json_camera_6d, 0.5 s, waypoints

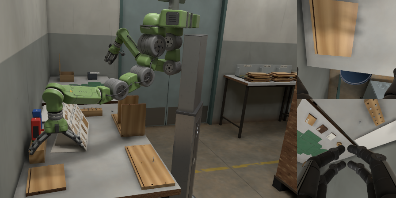R -309 -289 2010, -47 74 48, -37 33 -87, 3, tips 18 -10 147, 18 10 147, -18 9 147, -18 -9 147. L -397 222 1125, -5 96 28, 91 -7 41, 126, tips 18 101 127, 18 -102 129, -18 -101 130, -18 101 130. Base. Camera 704, 6 -96 -28
{"right": {"position": [-0.309, -0.289, 2.010], "rotation": [0.800, 0.589, -0.114, -0.366, 0.329, -0.871], "gripper": 0.003, "thumb": [0.018, -0.010, 0.147], "index": [0.018, 0.010, 0.147], "middle": [-0.018, 0.009, 0.147], "ring": [-0.018, -0.009, 0.147]}, "left": {"position": [-0.397, 0.222, 1.125], "rotation": [-0.413, -0.278, 0.867, 0.909, -0.073, 0.410], "gripper": 0.126, "thumb": [0.018, 0.101, 0.127], "index": [0.018, -0.102, 0.129], "middle": [-0.018, -0.101, 0.130], "ring": [-0.018, 0.101, 0.130]}, "base": [0.000, 0.000, 0.000]}

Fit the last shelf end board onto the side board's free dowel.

{"right": {"position": [-0.307, -0.289, 2.011], "rotation": [0.799, 0.590, -0.115, -0.366, 0.326, -0.871], "gripper": 0.003, "thumb": [0.018, -0.009, 0.147], "index": [0.018, 0.010, 0.147], "middle": [-0.018, 0.009, 0.147], "ring": [-0.018, -0.009, 0.146]}, "left": {"position": [-0.396, 0.221, 1.126], "rotation": [-0.413, -0.278, 0.867, 0.909, -0.071, 0.410], "gripper": 0.126, "thumb": [0.019, 0.102, 0.127], "index": [0.018, -0.103, 0.128], "middle": [-0.018, -0.103, 0.128], "ring": [-0.018, 0.102, 0.128]}, "base": [0.019, 0.034, -0.052]}
